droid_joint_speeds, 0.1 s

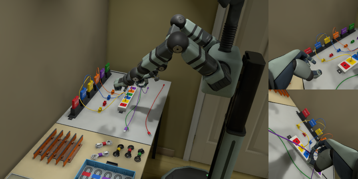R joints 122 -1 43 115 51 25 18, 487 -55 152, 6 -7 -100, 100 1 6, 0, tips 16 34 91, 18 44 92, 5 38 53, -9 35 48. L joints 136 24 11 108 -7 4 -6, 557 156 223, -1 -46 -89, -100 0 1, 13, tips 13 -21 104, 13 -58 105, 5 -37 63, -8 -34 56. Torso joints 769. Base. Camera 216 1481 945, 18 -87 -46, -96 -25 10

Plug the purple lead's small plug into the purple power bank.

[0.43, 0.35, 0.02, 0.32, -0.42, 0.03, -0.94, 1.00, 0.000, 0.000, 0.000, 0.000, 0.000, 0.000, 0.000, 0.000, 0.000, 0.000, 0.000, 0.000, 0.00, 0.00, 0.00, 0.00, 0.00, 0.00, 0.00, 0.83, 0.000, 0.000, 0.000, 0.000, 0.000, 0.000, 0.000, 0.000, 0.000, 0.000, 0.000, 0.000, -0.001, 0.000, 0.000, 0.00]
